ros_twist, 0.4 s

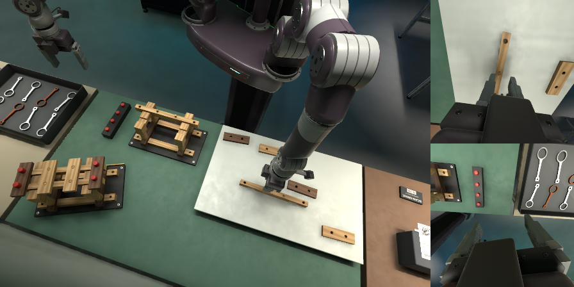R 510 -395 225, 0 0 -100, 64 -77 0, 94. L 313 393 67, 0 -1 -100, -92 -40 0, 30. Base. Camera 650 388 819, -38 -28 -88, -67 74 5

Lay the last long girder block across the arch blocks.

right_twist: {linear: {x: 0.000, y: 0.000, z: 0.000}, angular: {x: 0.00, y: 0.00, z: 0.00}}
right_gripper: {position: 0.094}
left_twist: {linear: {x: -0.011, y: 0.072, z: -0.045}, angular: {x: 0.00, y: 0.02, z: -0.01}}
left_gripper: {position: 0.030}
cmd_vel: {linear: {x: 0.000, y: 0.000}, angular: {z: 0.000}}
